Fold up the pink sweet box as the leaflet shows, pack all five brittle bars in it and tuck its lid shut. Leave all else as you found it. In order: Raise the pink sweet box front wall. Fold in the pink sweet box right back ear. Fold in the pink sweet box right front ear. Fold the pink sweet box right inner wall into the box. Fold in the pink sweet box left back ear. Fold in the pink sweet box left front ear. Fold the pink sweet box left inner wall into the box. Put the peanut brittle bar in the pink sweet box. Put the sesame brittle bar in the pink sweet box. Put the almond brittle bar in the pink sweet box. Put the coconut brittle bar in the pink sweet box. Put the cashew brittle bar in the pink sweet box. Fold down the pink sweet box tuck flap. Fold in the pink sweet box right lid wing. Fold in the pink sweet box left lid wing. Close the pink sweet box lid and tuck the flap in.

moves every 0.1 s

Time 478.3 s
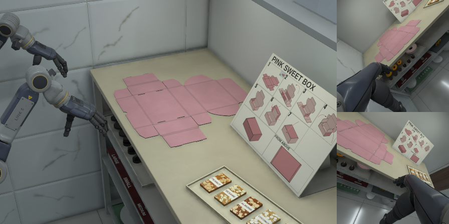C532 R437714561500600500598500518096t515488623i521606624m504606625r487607622l472604602e372721526 L389714655500600500402500482096t515512623i521394624m504394625r487393622l472396602e315719673

R499499499 L499499499
R499497499 L499497499
R499491499e500491500 L499490499e501491500
R499484500e499484500 L499484499e499484499
R499483499e499483500 L499484499e499484499
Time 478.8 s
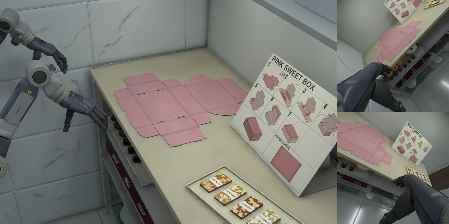C532 R438709561500600500598500518096t515488623i521606624m504606625r487607622l472604602e372718526 L389709655500600500402500482096t515512623i521394624m504394625r487393622l472396602e315715673

R498490499e499490500 L499490499e499490499
R499497499
hold
hold
hold
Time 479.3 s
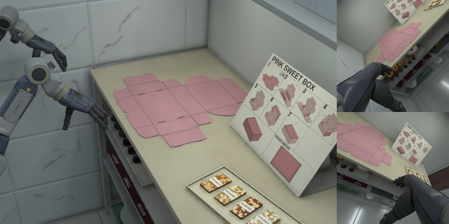C532 R438708561500600500598500518096t515488623i521606624m504606625r487607622l472604602e372715526 L389708655500600500402500482096t515512623i521394624m504394625r487393622l472396602e315712673

hold
B502499501
B508497503
B517494507
B527491511
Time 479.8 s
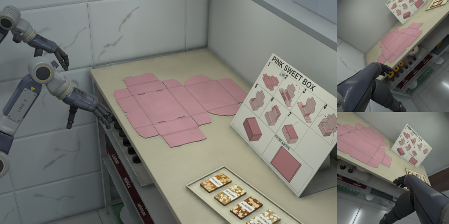C532 R442707563500600500598500520096t515488623i521606624m504606625r487607622l472604602e376715526 L392707655500600500402500480096t515512623i521394624m504394625r487393622l472396602e318712672

B535487515
B542485518
B548483520
B552482521
B555481523
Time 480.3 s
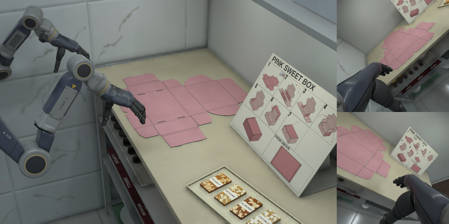C532 R470708569500600500596500527096t515488623i521606624m504606625r487607622l472604602e404715528 L414708658500600500404500473096t515512623i521394624m504394625r487393622l472396602e336712670

B557481524
B557481524
B555481523
B551482521
L497499499 B547483519
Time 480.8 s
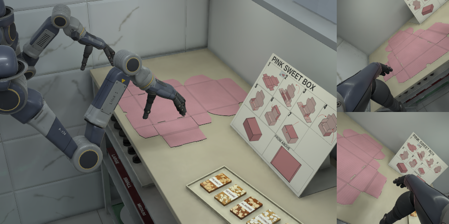C532 R501708580500600500594500535096t515488623i521606624m504606625r487607622l472604602e439715533 L437708664500600500406500465096t515512623i521394624m504394625r487393622l472396602e358712669

B541485517
B534488515
B526491511
B518494507
B509497504
